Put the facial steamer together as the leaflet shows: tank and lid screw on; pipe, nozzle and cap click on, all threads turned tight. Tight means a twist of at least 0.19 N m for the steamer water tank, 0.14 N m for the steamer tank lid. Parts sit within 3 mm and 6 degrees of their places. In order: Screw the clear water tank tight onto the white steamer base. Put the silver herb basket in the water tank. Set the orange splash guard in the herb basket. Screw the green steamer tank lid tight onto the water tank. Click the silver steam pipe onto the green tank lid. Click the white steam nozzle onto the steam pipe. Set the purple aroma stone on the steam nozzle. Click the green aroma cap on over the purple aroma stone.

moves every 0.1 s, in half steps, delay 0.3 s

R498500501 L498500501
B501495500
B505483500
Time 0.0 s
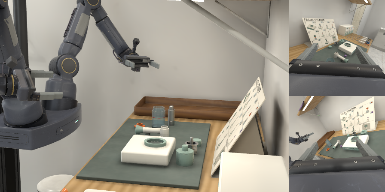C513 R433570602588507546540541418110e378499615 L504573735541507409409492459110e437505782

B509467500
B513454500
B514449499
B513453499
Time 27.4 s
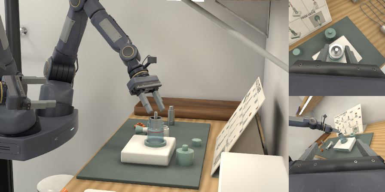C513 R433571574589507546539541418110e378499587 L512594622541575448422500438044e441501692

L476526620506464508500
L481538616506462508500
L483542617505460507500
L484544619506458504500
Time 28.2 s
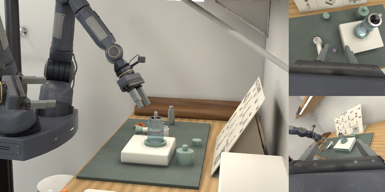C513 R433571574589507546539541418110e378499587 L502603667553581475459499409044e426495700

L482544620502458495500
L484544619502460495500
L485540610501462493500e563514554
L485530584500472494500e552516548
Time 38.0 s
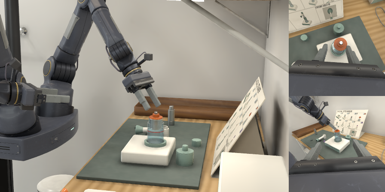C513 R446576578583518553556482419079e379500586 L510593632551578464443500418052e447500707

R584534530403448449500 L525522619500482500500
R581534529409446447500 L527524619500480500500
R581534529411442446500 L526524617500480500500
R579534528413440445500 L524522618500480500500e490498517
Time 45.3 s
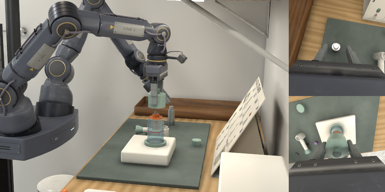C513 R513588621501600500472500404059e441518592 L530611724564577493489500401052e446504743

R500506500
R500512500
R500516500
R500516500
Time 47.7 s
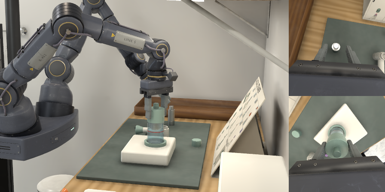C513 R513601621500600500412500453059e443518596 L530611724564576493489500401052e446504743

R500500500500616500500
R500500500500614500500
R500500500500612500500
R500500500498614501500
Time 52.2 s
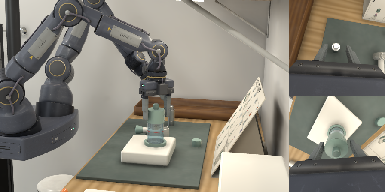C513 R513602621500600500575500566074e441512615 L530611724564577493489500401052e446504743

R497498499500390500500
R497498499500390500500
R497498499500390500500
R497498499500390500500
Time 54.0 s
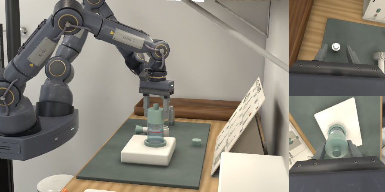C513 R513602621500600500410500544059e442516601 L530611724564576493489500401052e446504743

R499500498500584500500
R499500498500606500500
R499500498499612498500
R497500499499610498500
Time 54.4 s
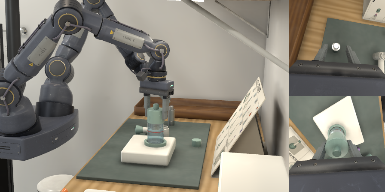C513 R513602621500600500426500567059e442515603 L530611724564576493489500401052e446504743

R497500499500612500500
R497500499500612500500
R497500499500608500500
R498500501500608500500
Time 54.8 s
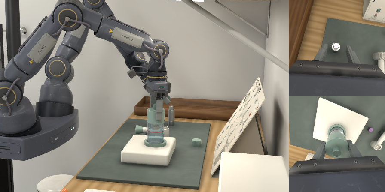C513 R513602621500600500497500600059e441514609 L530611724564577493489500401052e446504743

R498500501500612500500
R498500501500612500500
R498500501500612500500
R498500501500608500500
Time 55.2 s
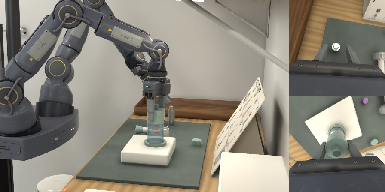C513 R513602621500600500568500574059e441513615 L530611724564577493489500401052e446504743

R498500501500610500500
R498500501498610501500
R499502503498610501500
R499502503500612500500
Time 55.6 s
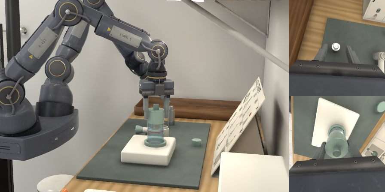C513 R513602621500600500600500504059e441512621 L530611724564576493489500401052e446504743

R501502502500610500500
R501502502500610500500
R501502502500602500500
R501500502500568500500
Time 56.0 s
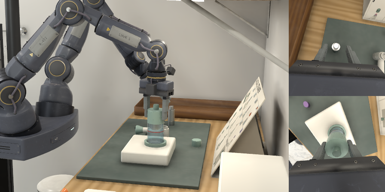C513 R513602621500600500573500432059e441513629 L530611724564576493489500401052e446504743

hold
hold
hold
R496500500500502500516
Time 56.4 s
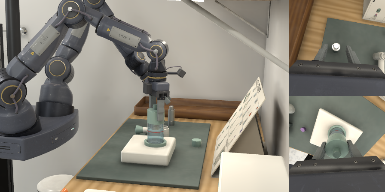C513 R513602621500600500533500406059e441514633 L530611724564577493489500401052e446504743

hold
hold
hold
hold
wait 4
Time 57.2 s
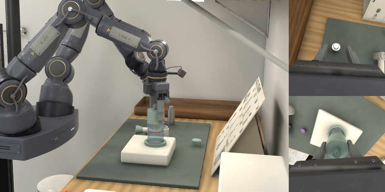C513 R513602621500600500532500405070e441514633 L530611724564577493489500401052e446504743

hold
R497472497 L504514498
R496444495501500497500 L510534498
R487422479502502488500 L517554499499498498500
R474420459504504479500 L519564499
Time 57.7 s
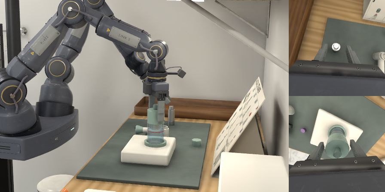C513 R513601621500600500532500405075e441514633 L530612724564576493489500401052e447504743

R462438438507506469500 L514562497
R456468429507508465500 L507550497
R452490425508508462500 L501536497
R453500427508508462500 L499524498
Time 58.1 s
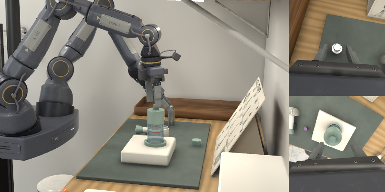C513 R509586614514599503529499404075e428503627 L534624724564576493490500401052e458514751

R453508427510508461500
R455514428510508461500
R459522432511506463500
R462528438511506463500
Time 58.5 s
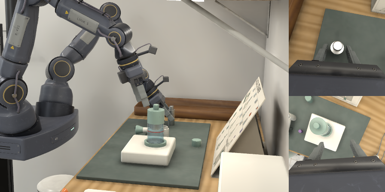C513 R500586599540591507523498403075e409496612 L535630724565576493490500401052e463519753

R468526448509506470500 L498500501
R475518460504504479500
R487510479502502488500
hold
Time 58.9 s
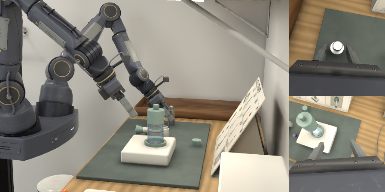C513 R492591586562578512518500402075e397496596 L535630724565576493490500401052e463519753

R498500501
hold
L497498499500500500467
hold
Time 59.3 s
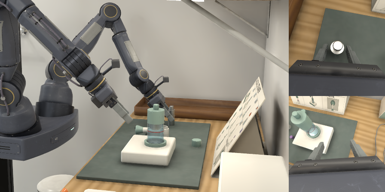C513 R491593583566574512517500401075e395497593 L535630724565576493490500401052e463519754

hold
L498498501
hold
hold
hold
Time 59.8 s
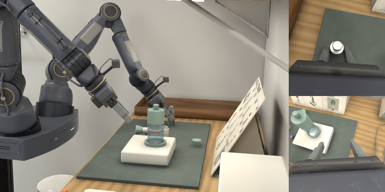C513 R491593583566574512517500401075e395497593 L535630724565576493490500401029e463519753

hold
L498482501
L497462499
L496446495502502499500
L493442483500504500500
L485438452501510502500
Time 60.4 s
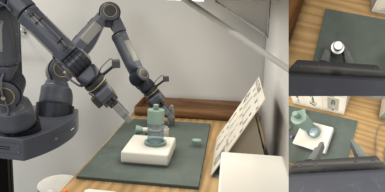C513 R491593584566574512517500401075e395497593 L535626724565576493490500401029e460517752

L477438423502518504500
L474448416502520504500
L476462426502518504500
L478472431502516504500
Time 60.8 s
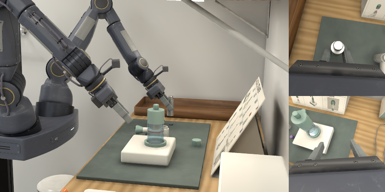C513 R491593583566574512517500401075e395497593 L532614715563577489482501402029e453506741

L479472429501516502500
L479470427501518502500
L477470427501518502500e465482415
L475464419500520500500e459486426
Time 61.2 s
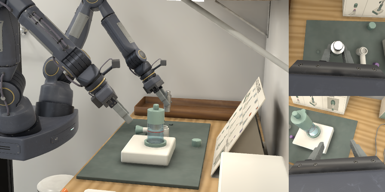C513 R491593583566574512517500401075e395497593 L528608700559579482471501404029e447500726

L470460406500522500500e453488428
L467454393500526500500
L465456389500526500500
L465454389498528501500
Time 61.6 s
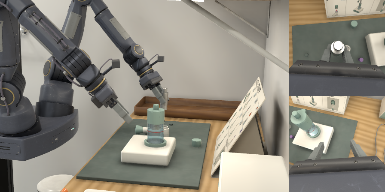C513 R491593583566574512517500401075e395497593 L523601683555579474457500410029e439497709

L465454389497528499500
L466454391497528497500
L466456391497526497500
L467456393497526497500
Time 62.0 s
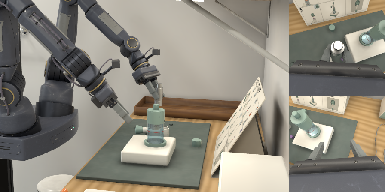C513 R490593583566574512517500401075e396497593 L516592660549579464441500419029e429496698

L467454393496526495500
L472462412496522495500
L479472437497516497500
L488484466497508499500
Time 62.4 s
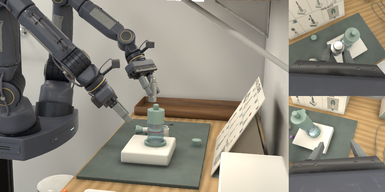C513 R490593583566574512517500401075e396497593 L510583637543577454427500432029e423497691

hold
hold
hold
hold
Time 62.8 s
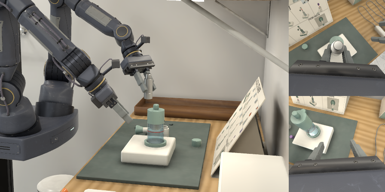C513 R490593583566574512517500401075e396497593 L507579628541576449422500437029e422497689

hold
L498498505
L499498507
hold
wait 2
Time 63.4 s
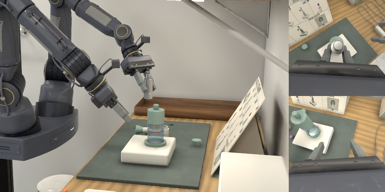C513 R490593583566574512517500401075e395497593 L507579628541576449422500437029e422497690

L512498482
L526500463
L531504459500502500500
L524504469
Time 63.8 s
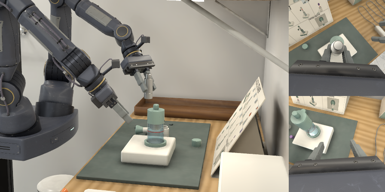C513 R490593583566574512517500401075e396497593 L508579628541576449422500437029e423498688

L514502481
L506504489
L502508499
L501512502
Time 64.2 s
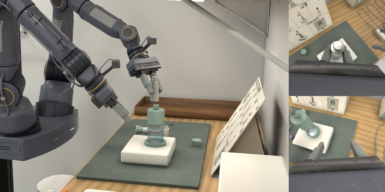C513 R491593583566574512517500401075e395497593 L514580620540576449422500438029e427501682

L499514503
L499514503
L497514503
L497516503
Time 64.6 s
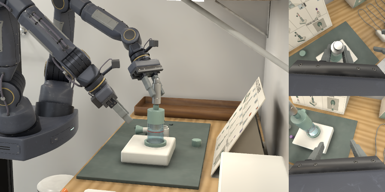C513 R490593583566574512517500401075e395497593 L514583620541576449422500438029e428502681

L500518500
L499512503
L499506503
hold
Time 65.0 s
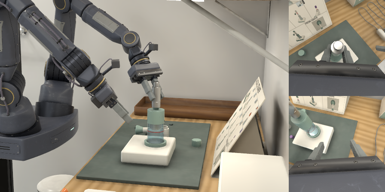C513 R491593583566574512517500401075e396497593 L514586620540576449422500438029e430502681

hold
L499510503
L499520503
L499528503
L499534503
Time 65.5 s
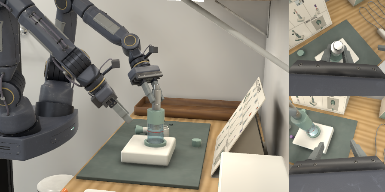C513 R490593583566574512517500401075e396497593 L514587620541576449422500438029e431502681

L500536500
L500538500
hold
L499536503
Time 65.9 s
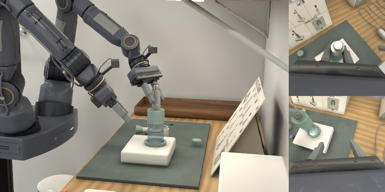C513 R490593583566574512517500401075e396497593 L514587620542574448422500438029e432502682

L499526503
L499514503
L499504503
L499494503
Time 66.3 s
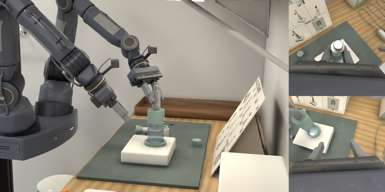C513 R490593583566574512517500401075e396497593 L514588620542574447422500438029e432502682

L499492503
hold
hold
L499492503501500502528
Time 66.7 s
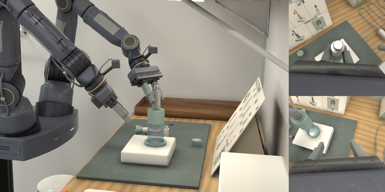C513 R491593583566574512517500402075e396497593 L514588620541575449422500438029e431502681

hold
hold
hold
hold
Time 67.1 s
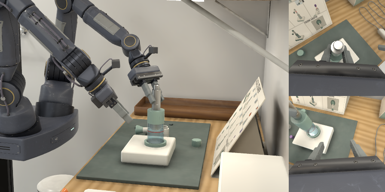C513 R491593583566574512517500401075e395497593 L514587620541576449422500438029e431502681

hold
hold
hold
L484486519
L470476543
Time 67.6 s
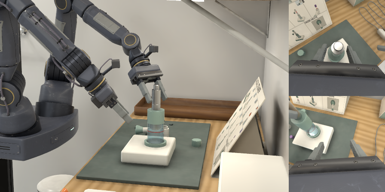C513 R490593583566574512517500401075e395497593 L514587620540576449422500438057e430502681

L464480575500494500500
L470500596501486502500
L489530606503480503500
L509554602503474503500
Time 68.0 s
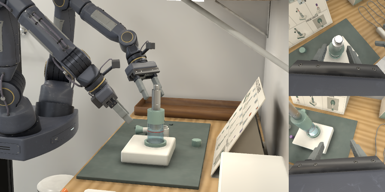C513 R490593583566574512517500401075e395497593 L510583627541576450422500437057e426498688

L524572596503472503500
L528576588503472501500
L527568576501476502500
L522558564501480502500
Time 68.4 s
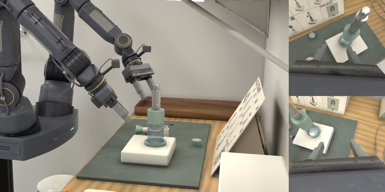C513 R491593583566574512517500401075e396497593 L510593648547578458434500425057e428496697

L518552555502482499500
L517552558502480499500
L521554563500480500500e576534570
L522554560497480499500e568536554
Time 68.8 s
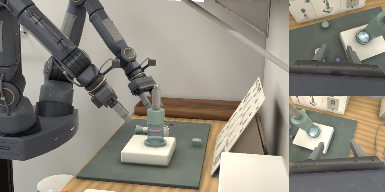C513 R490593583566574512517500401075e395497593 L515606661553578467446500416057e444499708

L519548551497482499500e558534541
L515538541499486498500
L508520525
L499508509500498500500
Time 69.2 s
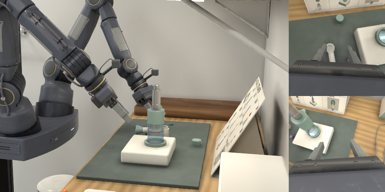C513 R491593583566574512517500402075e395497593 L520617673557578474459500409057e458505720

hold
L498498501
L501502502
L509516496
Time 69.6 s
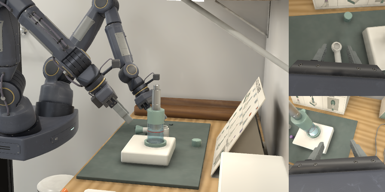C513 R490593583566574512517500401075e395497593 L521620676558578476462500408057e461508723

L517534493
L518546492
L515548494
L507538497
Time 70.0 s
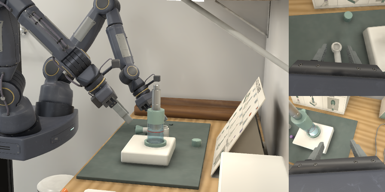C513 R490593583566574512517500401075e395497593 L523623676558578476462500408057e465510722

L500526500
L497512499
hold
hold
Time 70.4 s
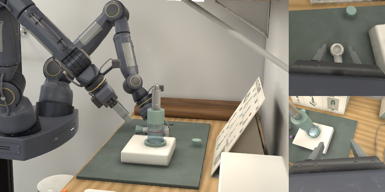C513 R491593583566574512517500401075e395497593 L525632675558578476462500408057e473518722

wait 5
L500500500500498500468
hold
hold
L498498501
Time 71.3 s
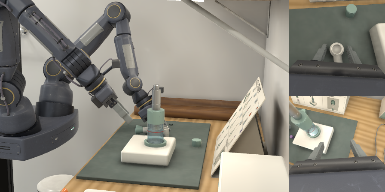C513 R491593583566574512517500401075e395497593 L525632674558578476462500407057e473518722

hold
hold
hold
hold
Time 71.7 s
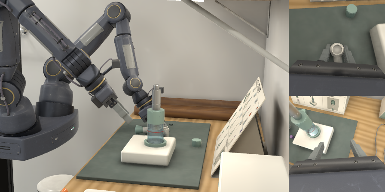C513 R491593583566574512517500401075e395497593 L525632674558578476463500407034e473518722

L498480501
L498462501
L497448497
L494442492
L486432476
L480426461502502499500e418446437
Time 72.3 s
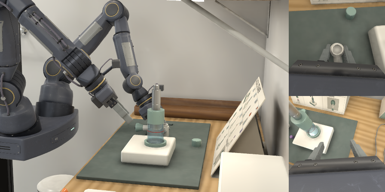C513 R491593583566574512517500401075e395497593 L525628674558578476463500407034e468513721

L479430455e415452425
L481444458500500500500e422466426
R498498501 L486456465e440478444
L486460467e462486481
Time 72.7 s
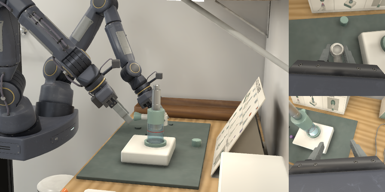C513 R491593583566574512517500401075e395497593 L522614669558578476462501408034e453503711

L484458466e484490519
L477444453
L470426437
L463416426
